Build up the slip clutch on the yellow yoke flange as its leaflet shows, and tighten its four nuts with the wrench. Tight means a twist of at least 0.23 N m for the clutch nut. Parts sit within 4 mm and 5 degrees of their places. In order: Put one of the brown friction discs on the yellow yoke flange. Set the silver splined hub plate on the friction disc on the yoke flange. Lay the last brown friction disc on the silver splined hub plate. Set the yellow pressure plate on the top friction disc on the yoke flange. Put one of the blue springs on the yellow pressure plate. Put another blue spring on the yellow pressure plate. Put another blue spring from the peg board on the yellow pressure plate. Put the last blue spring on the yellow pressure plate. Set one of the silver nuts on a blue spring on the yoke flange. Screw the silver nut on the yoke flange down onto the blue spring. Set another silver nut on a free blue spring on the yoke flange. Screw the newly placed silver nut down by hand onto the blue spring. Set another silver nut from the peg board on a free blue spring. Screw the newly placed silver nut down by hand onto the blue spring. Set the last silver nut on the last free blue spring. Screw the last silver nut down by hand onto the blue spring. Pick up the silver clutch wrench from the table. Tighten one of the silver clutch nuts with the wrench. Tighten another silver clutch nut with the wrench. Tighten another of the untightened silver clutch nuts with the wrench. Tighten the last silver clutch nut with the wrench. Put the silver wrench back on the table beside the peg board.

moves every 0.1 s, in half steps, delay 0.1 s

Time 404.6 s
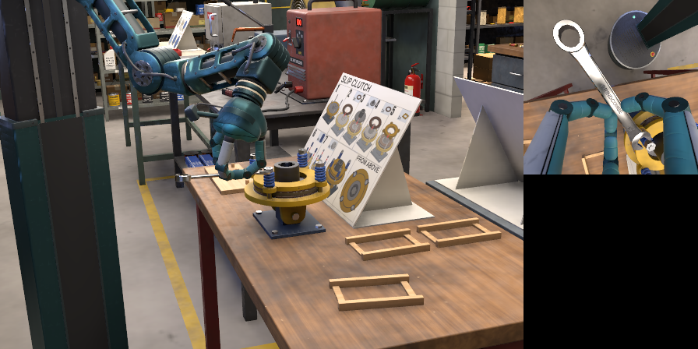C517 R482592552478597511539498592010t500492635i521512637m494503636e445545593

R522498483497474500500
R532498486497468500500
R532500486499468498500
R530500487500468500500
R529498488500468500500
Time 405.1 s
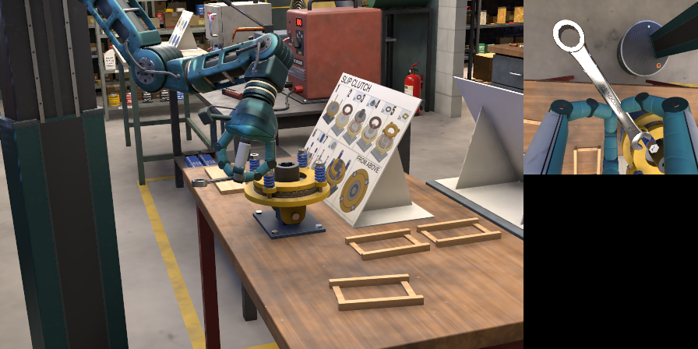C517 R488592547476597504515499599010t500492635i521512637m494503636e447544593

R530498490499468498500
R531498492499468498500
R532498493500468500500
R532498496500468500500
R531500502500470500500
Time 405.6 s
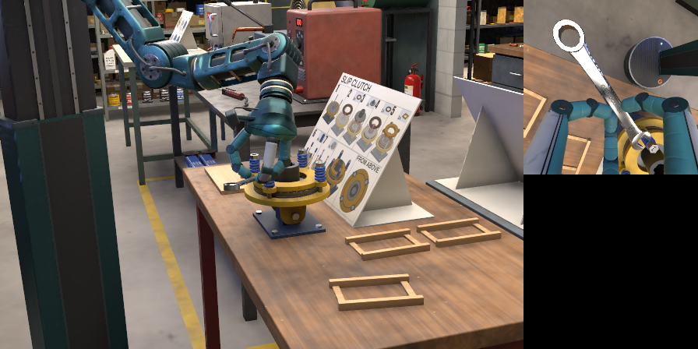C517 R497592544475597497484499599010t500492635i521512637m494503636e449542593

R528498504499472498500
R517498502500482497500
R506500501
hold
R500498500500500500500
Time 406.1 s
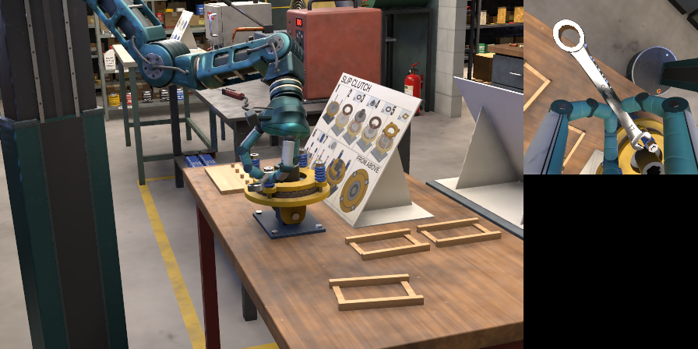C517 R502592545477597493468499595010t500492635i521512637m494503636e450542594

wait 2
R498498504
R496498508498502501500
R496500511500502503500
R498500511500500503500
R501500512498496501500
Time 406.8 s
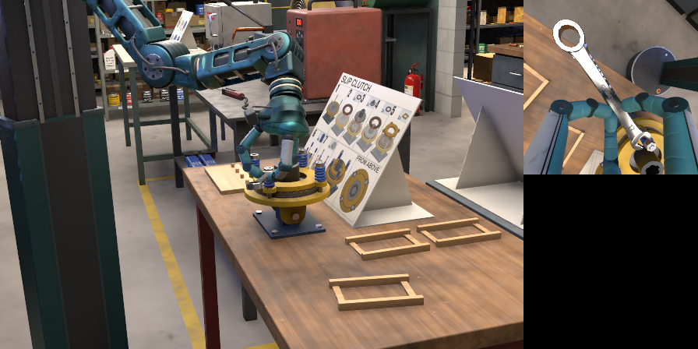C517 R501592546476597493468499595010t500492635i521512637m494503636e450542595

R504500509500492500500
R508498504500492500500
R511498502500490500500
R511498502500490500500
R511498504500490500500
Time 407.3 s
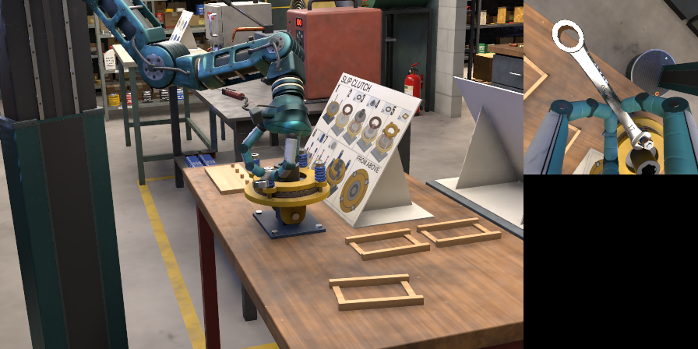C517 R503592548476597490462500593010t500492635i522512637m494503636e450543596

R511498504500490500500
R511500504500488500500
R512500506500486500500
R512500506500486500500
R511498504500488500500
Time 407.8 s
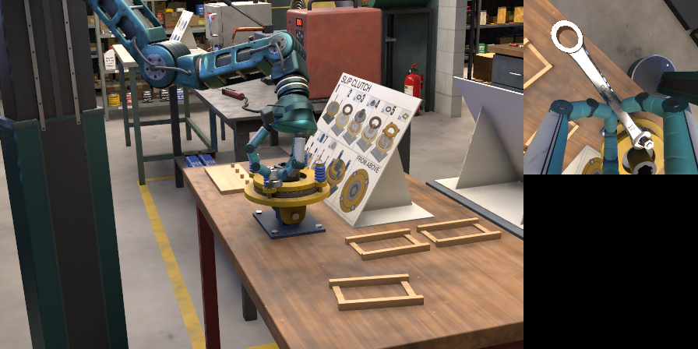C517 R506592548477597488452500588010t500492635i522512637m494503636e450543596

R509498506500488500500
R509498508500486500500
R509500508500486500500
R508500507502486499500
hold
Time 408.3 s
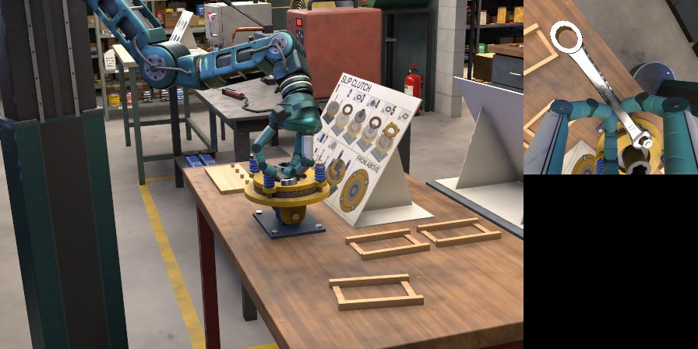C517 R509592550478596485441499581010t500492635i522512637m494503636e450543597

R500498500500498500500
R500498500
hold
hold
R501500502500498500500
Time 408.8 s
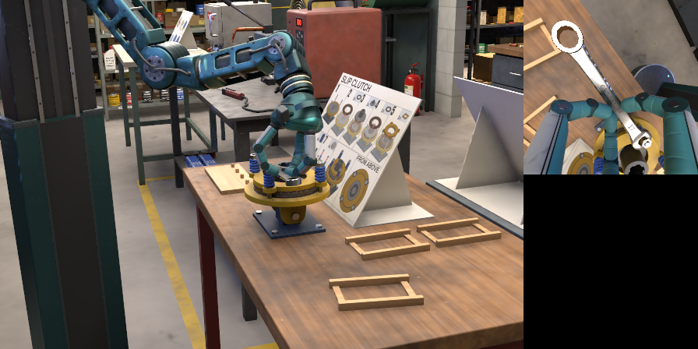C517 R509592550479597484438499579010t500492635i522512637m494503636e450544598

R502500503501496502500
R500500507501496502500
R497500510
R494502512
R491502512500504500500
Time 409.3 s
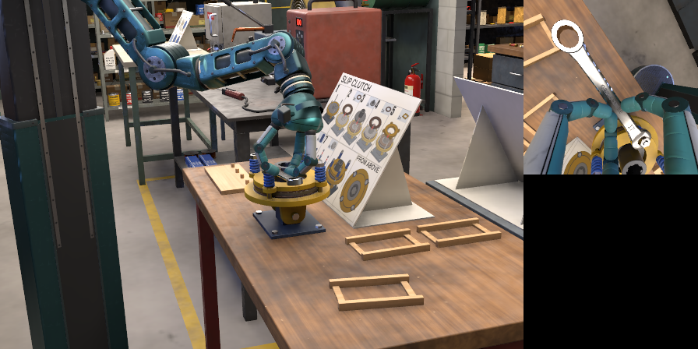C517 R509592552479597484436499577010t500492635i522512637m494503636e449544598

R485500504500516500500
R479498496500528500500
R475498494500534500500
R474500495500534500500
R472500496500534500500
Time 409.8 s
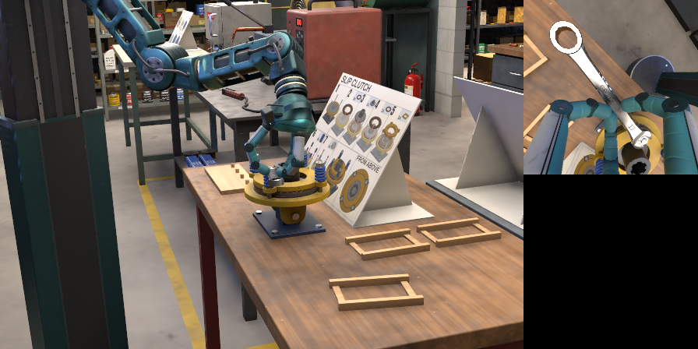C517 R505593552477597489454499589010t500492635i522512637m494503636e449544598

R472498499500534500500
R473498500500534500500
R473500500500534503500
R472500503500534503500
R472498506500534500500
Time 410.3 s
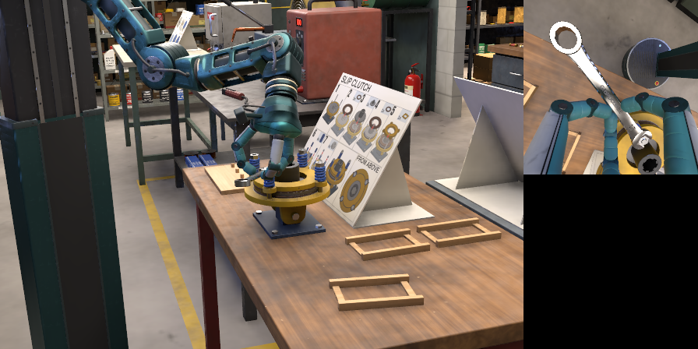C517 R498593552474597497484499599010t500492635i521512637m494503636e449544597

R470500507500534500500
R472500509500534500500
R473498510500532500500
R472498513501534502500
R474500515501534502500
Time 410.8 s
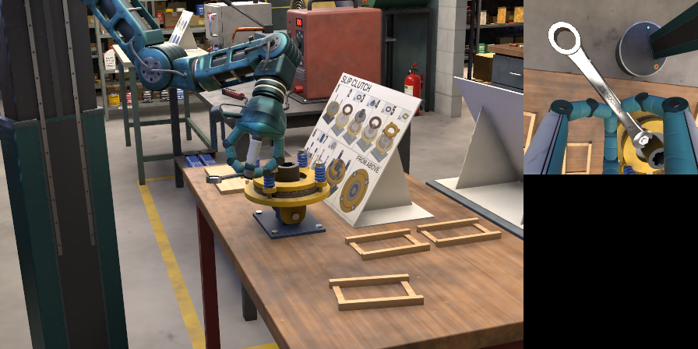C517 R491593554475597505515499599010t500492635i521512637m494503636e448544596

R476500515501530502500
R483500510500518500500
R490500507500508500500
hold
hold
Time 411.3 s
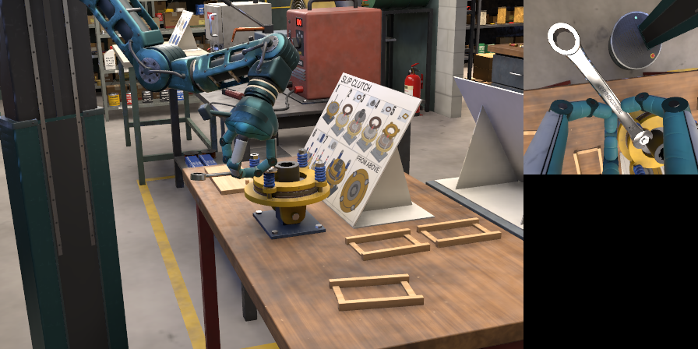C517 R488593556476597510534499594010t500492635i521512637m494503636e448544595

hold
R500498500500490500500
R506498498500482500500
R505498496500486500500
R502498496
R498498491
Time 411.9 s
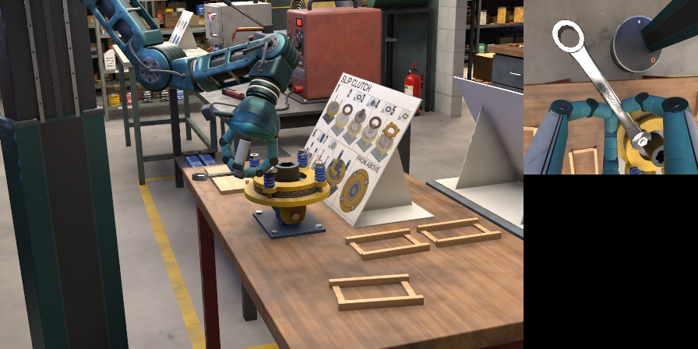C517 R488593556475596508526499596010t500492635i521512637m494503636e448544595

R496498488
R496498491
R496498495
hold
hold
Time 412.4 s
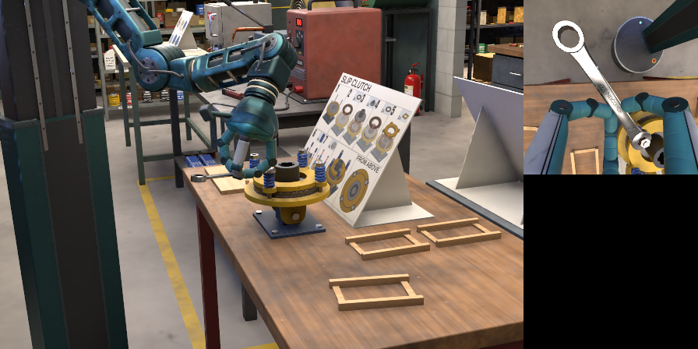C517 R488592554475597508526498597010t500492635i521512637m494503636e447544595

hold
R498498494
R495498486
R487492472
R485482466500496500500
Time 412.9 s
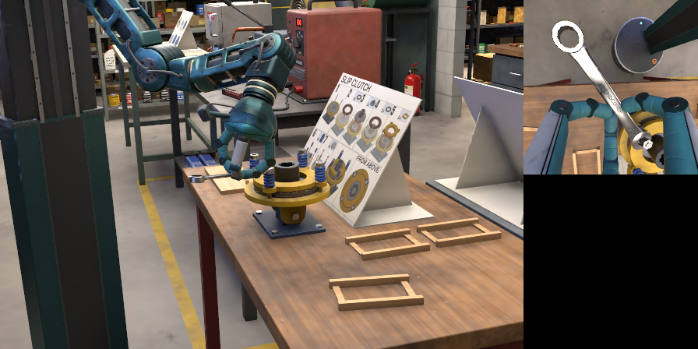C517 R487592552475597508526498597010t500492635i521512637m494503636e447544594

R508460491497490500500
R538442527496482501500
R559450563494480502500
R571470585494480502500
R574490592496482501500
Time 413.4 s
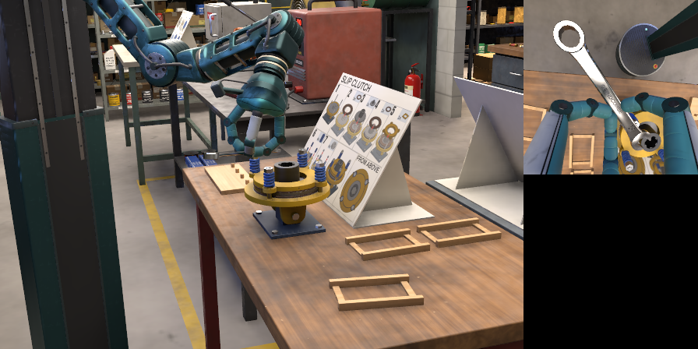C517 R495582557474597502513502599010t500492635i521512637m494503636e451542596

R571504589497484502500
R564522582497484502500
R554534569498484501500
R533536545500490500500
R516530521500494500500
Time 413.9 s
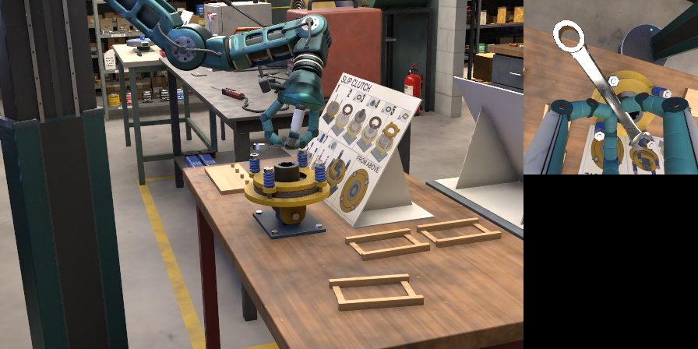C517 R512586578472596494497505600010t500492635i521512637m494503636e461536608

R505518506
hold
R499500498
hold
R500500500
